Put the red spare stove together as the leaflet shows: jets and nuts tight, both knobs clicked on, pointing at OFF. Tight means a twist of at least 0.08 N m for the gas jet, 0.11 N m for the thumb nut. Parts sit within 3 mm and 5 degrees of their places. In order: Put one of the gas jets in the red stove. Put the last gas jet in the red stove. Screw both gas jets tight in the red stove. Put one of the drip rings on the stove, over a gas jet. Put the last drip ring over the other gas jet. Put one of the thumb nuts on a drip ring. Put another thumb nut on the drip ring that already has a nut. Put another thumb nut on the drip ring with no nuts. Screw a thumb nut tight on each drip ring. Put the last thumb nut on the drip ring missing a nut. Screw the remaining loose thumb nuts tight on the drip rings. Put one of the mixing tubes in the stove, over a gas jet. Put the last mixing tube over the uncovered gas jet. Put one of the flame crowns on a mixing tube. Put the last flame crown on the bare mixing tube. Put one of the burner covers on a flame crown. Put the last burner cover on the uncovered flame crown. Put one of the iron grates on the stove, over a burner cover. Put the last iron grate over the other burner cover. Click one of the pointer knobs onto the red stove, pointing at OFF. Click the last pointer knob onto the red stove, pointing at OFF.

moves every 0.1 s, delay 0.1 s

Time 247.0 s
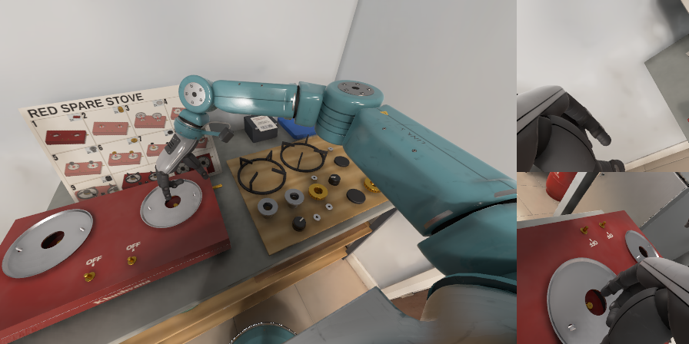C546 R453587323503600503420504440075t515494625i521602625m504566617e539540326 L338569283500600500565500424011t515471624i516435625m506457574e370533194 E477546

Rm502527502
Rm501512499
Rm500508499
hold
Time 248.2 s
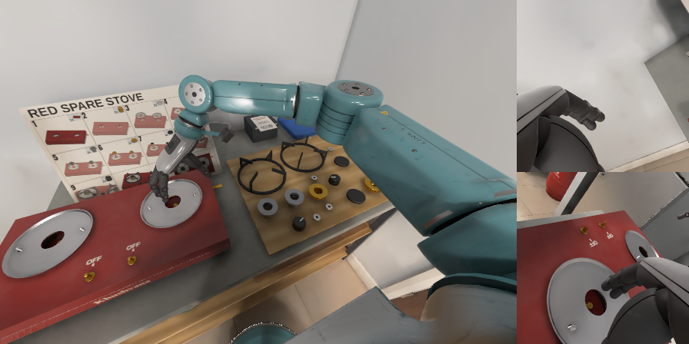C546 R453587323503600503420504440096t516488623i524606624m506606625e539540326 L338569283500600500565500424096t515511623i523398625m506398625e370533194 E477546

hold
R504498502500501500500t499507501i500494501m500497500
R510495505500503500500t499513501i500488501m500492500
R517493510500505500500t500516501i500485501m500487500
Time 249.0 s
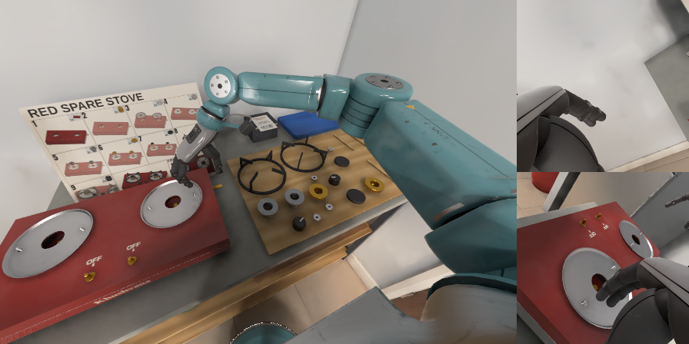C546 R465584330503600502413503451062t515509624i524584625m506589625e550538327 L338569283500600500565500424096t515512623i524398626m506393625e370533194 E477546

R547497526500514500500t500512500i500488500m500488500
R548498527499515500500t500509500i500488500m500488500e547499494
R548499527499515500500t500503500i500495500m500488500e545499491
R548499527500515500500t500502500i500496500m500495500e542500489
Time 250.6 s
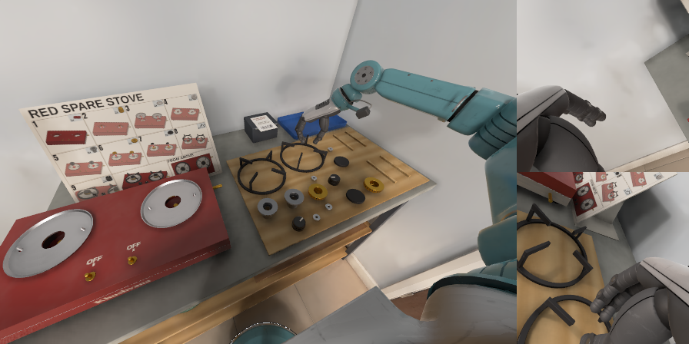C546 R545588374501600499406501534025t515527624i524566625m506567625e605540309 L338569283500600500565500424096t515512623i524398626m506393625e370533194 E477546

R547514526501514500500
R545517525500513500500
R543520524500513500500
R534520519501511500500
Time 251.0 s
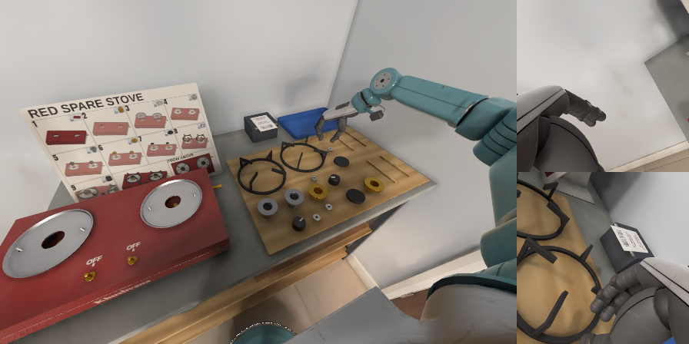C546 R564594385500600499415500552025t515527624i524566625m506567625e607542307 L338569283500600500565500424096t515512623i524398626m506393625e370533194 E477546

R523517513501508500500
R511509506
R503503502
hold
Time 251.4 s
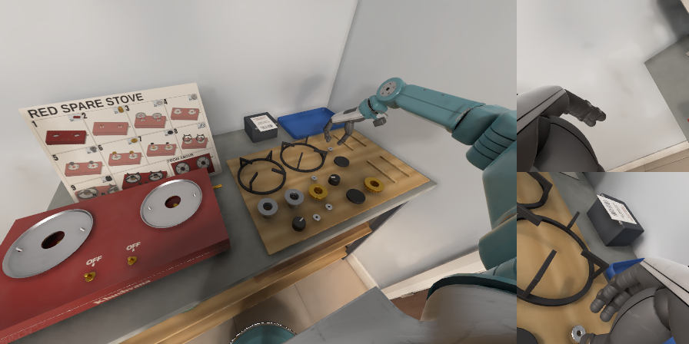C546 R572600389499600500420500560025t515527624i524566625m506567625e606545308 L338569283500600500565500424096t515512623i524398626m506393625e370533194 E477546

hold
R500508500
R500516500
R500520500
R500519501
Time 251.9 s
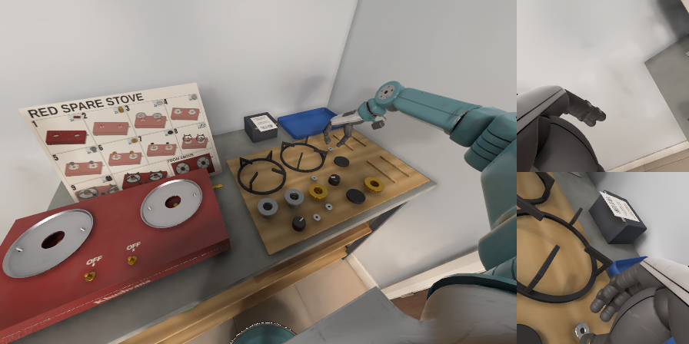C546 R573603389500600500420500560025t515527624i524566625m506567625e606546308 L338569283500600500565500424096t515512623i524398626m506393625e370533194 E477546

R500514500
R500509500
hold
hold
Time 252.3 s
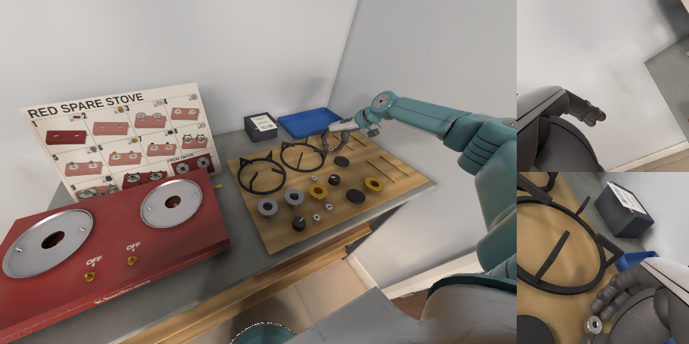C546 R572609390500600500420500560025t515527624i524566625m506567625e605548309 L338569283500600500565500424096t515512623i524398626m506393625e370533194 E477546

hold
Rt500505500i500496500m500495500
hold
Rt500505500m500495500
Rt500504500i500496500m500495500
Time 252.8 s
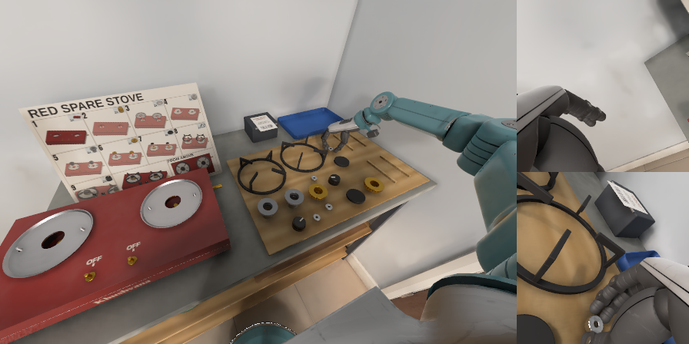C546 R572609390500600500420500560019t515530624i524564625m506563625e605548309 L338569283500600500565500424096t515512623i524398626m506393625e370533194 E477546

Rt500504500m500495500
Rt500499500i500496500m500500499
Rt500503499i499500500m500498499
Rt500507498i499499499m500496498
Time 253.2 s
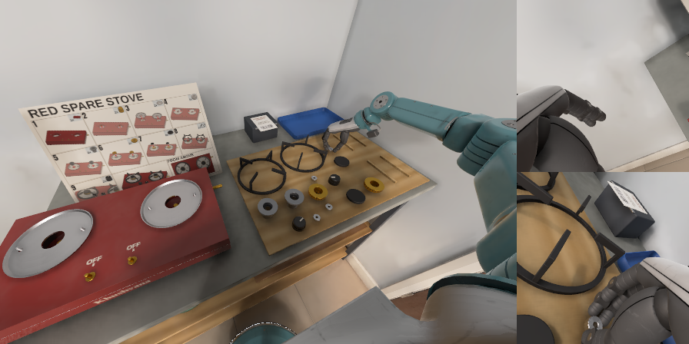C546 R572609390500600500420500560014t515531625i524561625m506561626e605548309 L338569283500600500565500424096t515512623i524398626m506393625e370533194 E477546

Rt501510497i499498499m500495498
Rt500508498m500496499
R500497500
R499492499e502493499
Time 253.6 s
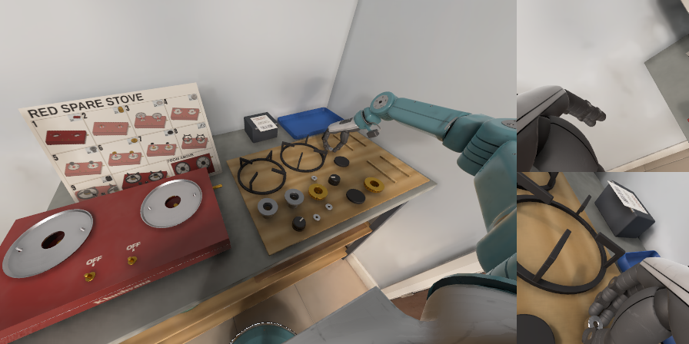C546 R572609390500600500420500560013t516533624i523561625m507560625e605548309 L338569283500600500565500424096t515512623i524398626m506393625e370533194 E477546

R496484498i500496499m500495498
R492476496
R484472491500499500500t500507498
R474471486500497500500t500508498
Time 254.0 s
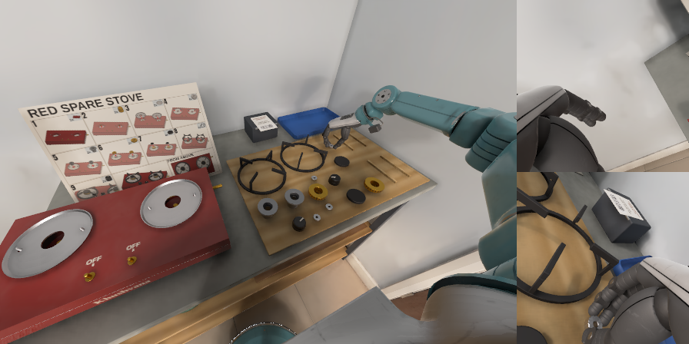C546 R571603389500600500420500560013t516533624i524561625m507560626e606545308 L338569283500600500565500424096t515512623i524398626m506393625e370533194 E477546

R465472481500496500500m499495498
R458475478499496500500t500510497i499496499
R454479475499496500500
R452482474500496500500e498492502
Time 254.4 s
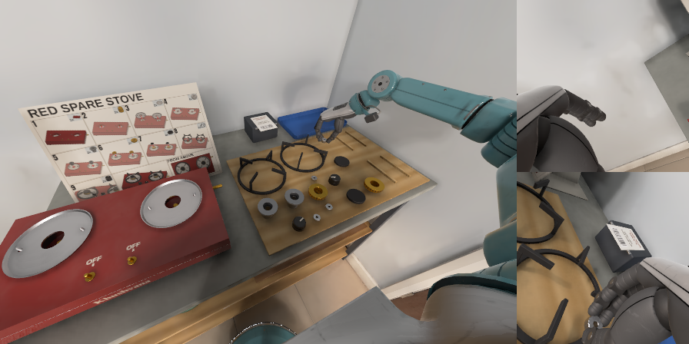C546 R557592381500600500417500556012t516533624i524561625m506560626e609542306 L338569283500600500565500424096t515512623i524398626m506393625e370533194 E477546

R451485474500496501500e495492505
R450488473500495501500e492493507
R450491473500495500500
R450491473500495500500
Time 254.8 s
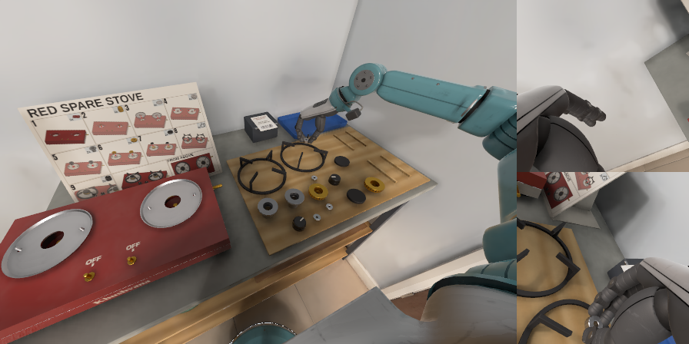C546 R537585370500600500414500551012t516534624i524561625m506560626e607538307 L338569282500600500565500424096t515512623i524398626m506393625e370533194 E477546

R450493473499495501500
R450494473499495501500
R450495473500496500500e477493516
R449495473500496500500e472490517
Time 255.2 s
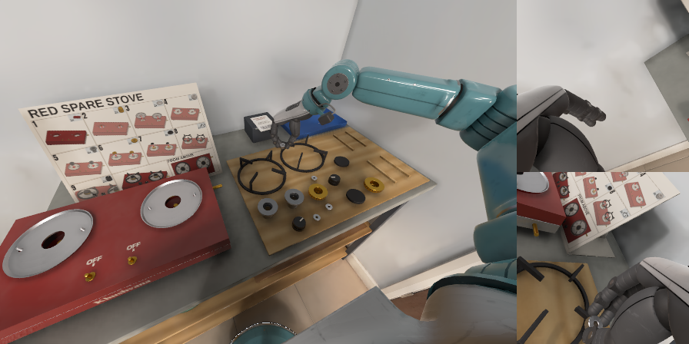C546 R516582359500600500410500544012t516534624i524561625m506560626e600537313 L338569283500600500565500424096t515512623i524398626m506393625e370533194 E477546

R449496473500495500500e469491517
R450496473500495501500e467493516
R450498472500495501500e464494515
R449498472500495501500t499508498e460494514
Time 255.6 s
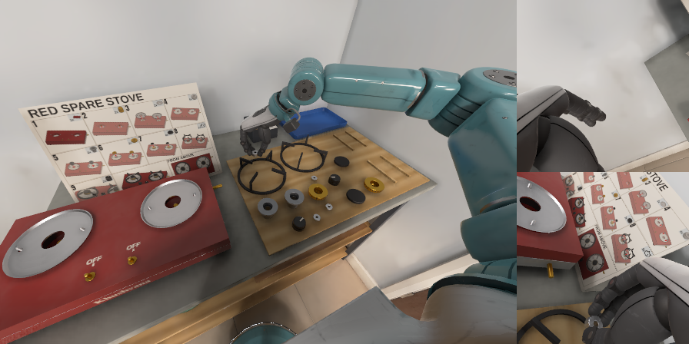C546 R494580348500600500408500539012t516534624i524561625m506560626e587533320 L338569283500600500565500424096t515512623i524398626m506393625e370533194 E477546

R449499473500496500500e458494512
R450500473500496500500e455495510
R450500473500495501500e454496507
R450500473500495501500
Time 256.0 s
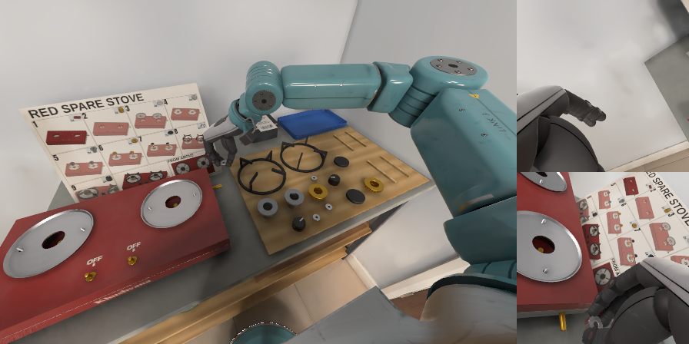C546 R473580336500600500405500533012t515534624i524560625m506560626e569531326 L338569283500600500565500424096t515512623i524398626m506393625e370533194 E477546

R449500473500496501500
R450501472500496500500
R450501473500495500500e449499494
R450501473501495501500e450497490
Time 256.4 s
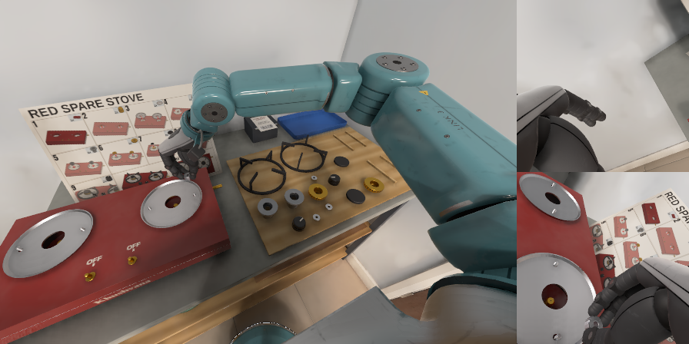C546 R452580325500600500404500526012t515534624i524560625m506560626e548530326 L338569283500600500565500424096t515512623i524398626m506393625e370533194 E477546

R450502473501495501500
R450502473500496501500
R449503473500496501500
R449503473500495501500
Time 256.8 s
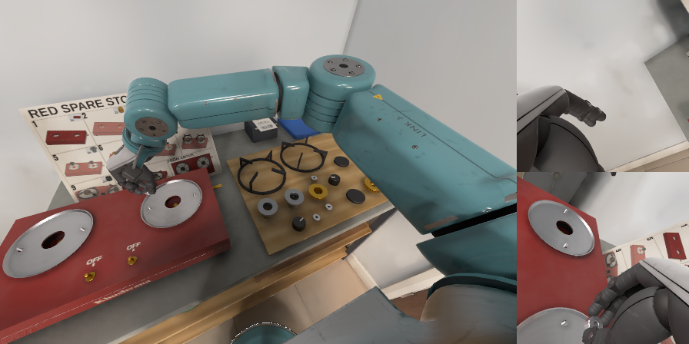C546 R431581313500600500402500520012t515534624i524560625m506560626e526531321 L338569283500600500565500424096t515512623i524398626m506393625e370533194 E477546

R454504474500495501500e455506473
R461503479501497501500e461504473
R470502485501498501500e471503477
R480502490500498501500
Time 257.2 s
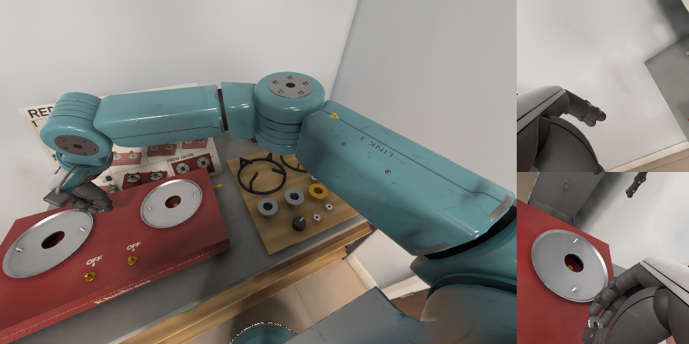C546 R411582303500600500401500514012t515534624i524560625m506560626e507533310 L338569283500600500565500424096t515512623i524398626m506393625e370533194 E477546

R489502494
hold
hold
R500500501
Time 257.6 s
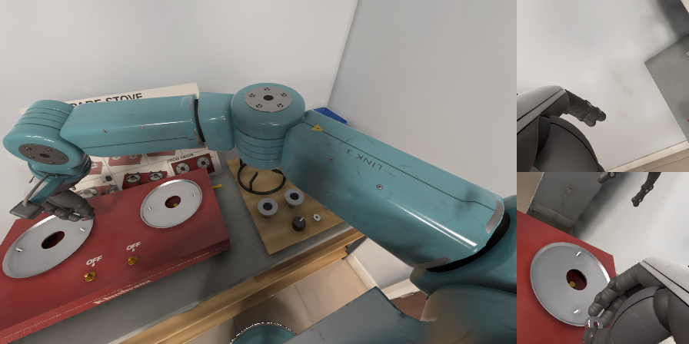C546 R405583299500600500401500512012t515534624i524560625m506560626e502535305 L338569283500600500565500424096t515512623i524398626m506393625e370533194 E477546

hold
B500502500
B500509500
B500523500
B499538500
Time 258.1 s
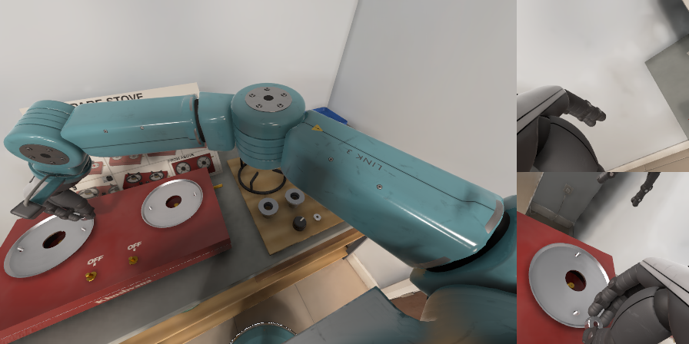C546 R405583299499600500401499512012t515534624i524560625m506560626e501535305 L338569283500600500565500424096t515512623i524398626m506393625e369533194 E477546

B499550500
B499554500
B500551500
B500543501
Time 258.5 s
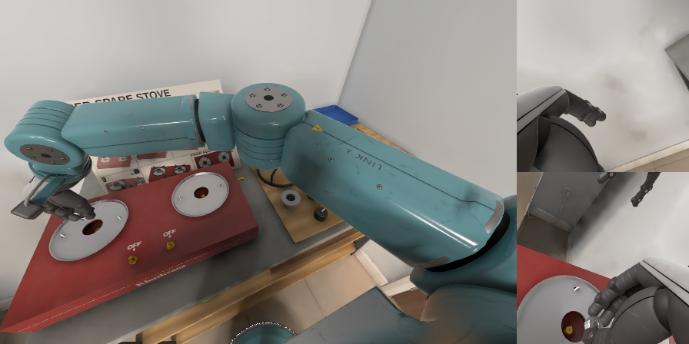C546 R405583300499600500401499512012t515534624i524560625m506560626e502535305 L338569283500600500565500424096t515512623i524398626m506393625e370533194 E477546

B500530501
B500513500
hold
R503499502500500500500
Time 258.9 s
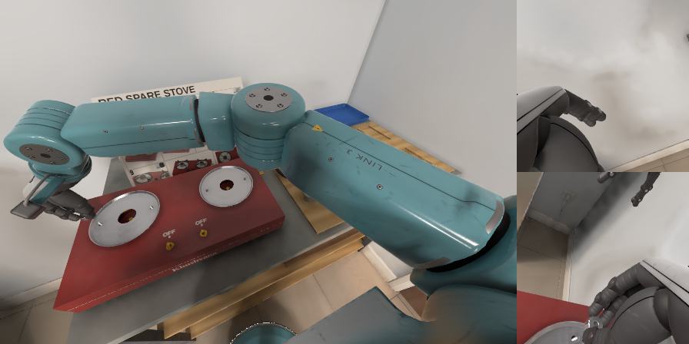C546 R406583300500600500401500512012t515534624i524560625m506560626e503535305 L338569283501600500565500424096t515512623i524398626m506393625e371533195 E477546

hold
hold
hold
hold
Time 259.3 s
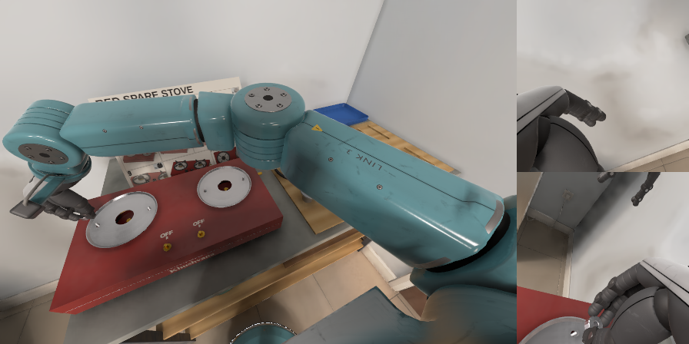C546 R406583300500600500401500512012t515534624i524560625m506560626e502535305 L338569283500600500565500424096t515512623i524398626m506393625e370533194 E477546

hold
hold
R500505499
R501510499
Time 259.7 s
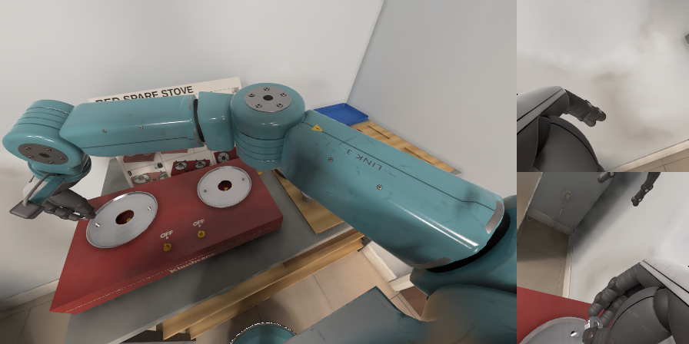C546 R405583300500600500401500512012t515534624i524560625m506560626e502535305 L338569283500600500565500424096t515512623i524398626m506393625e370533194 E477546

R501513499
R500513500
R500511500
R500508500
